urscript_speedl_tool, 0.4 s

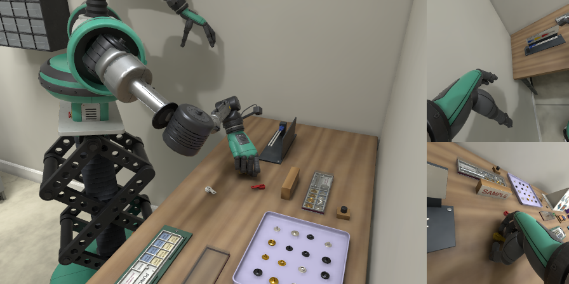R 103 598 934, 1 100 -2, 43 -2 -90, 18, tips 17 24 106, 17 70 107, 6 43 74, -10 40 66, -21 39 59. L -65 291 1408, 0 100 1, -100 0 -1, 96, tips 15 12 123, 21 -106 124, 4 -106 125, -13 -107 122, -28 -104 102. Base. Camera 597, 0 46 89, 100 1 0

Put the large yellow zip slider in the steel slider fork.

speedl(in_tool([0.001, 0.000, 0.006, 0.00, 0.00, 0.00]), a=5) # right
rq_move(209) # right
set_thumb([0.000, 0.000, 0.000]) # right
set_index([0.000, 0.000, 0.000]) # right
set_middle([0.000, 0.000, 0.000]) # right
set_ring([0.000, 0.000, 0.000]) # right
set_little([0.000, 0.000, 0.000]) # right
speedl(in_tool([0.000, 0.000, 0.000, 0.00, 0.00, 0.00]), a=5) # left
rq_move(0) # left
set_thumb([0.000, 0.000, 0.000]) # left
set_index([0.000, 0.000, 0.000]) # left
set_middle([0.000, 0.000, 0.000]) # left
set_ring([0.000, 0.000, 0.000]) # left
set_little([0.000, 0.000, 0.000]) # left
set_base([0.000, 0.000, 0.000])
